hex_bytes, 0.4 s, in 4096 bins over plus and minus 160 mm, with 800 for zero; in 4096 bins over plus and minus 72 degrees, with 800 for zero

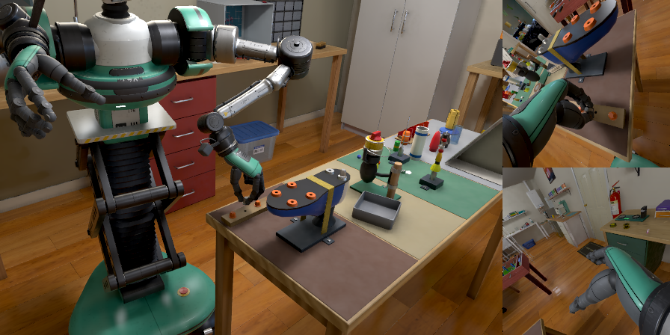R -254 205 557, 81 54 -25, -26 -6 -96, 96, tips 15 -12 123, 21 106 124, 4 106 125, -13 107 122, -28 104 102. L 13 558 886, -1 100 0, -98 -1 20, 6, tips 16 -36 124, 23 -55 125, 6 -59 125, -10 -40 63, -21 -39 57. Base. Camera 614, 2 46 89, 100 -5 0

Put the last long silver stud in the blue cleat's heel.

8008008008008008000008008008008008008008008008008008008008008008007F97FE7E48017F97F9FFF80080080080480C7FF8008008008018027E37FA7F87E5800800800
